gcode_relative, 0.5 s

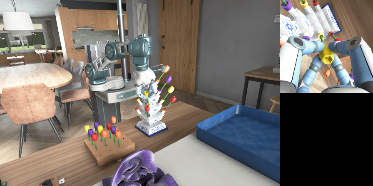R 538 -56 1014, -24 30 -92, 20 -92 -35, 20, tips 0 -20 156, 19 0 156, 0 19 157, -21 0 156. Base. Camera 1204 -551 1306, -78 53 -32, 57 82 -5

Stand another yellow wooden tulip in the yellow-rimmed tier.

G91 G1 X-3.0 Y2.1 Z-6.5 A0.0 B0.0 C0.0 S19.0
M100 (thumb) 0.0 -17.0 8.8
M100 (index) 25.4 0.0 15.2
M100 (middle) 0.0 25.3 15.3
M100 (ring) -25.8 0.0 15.0
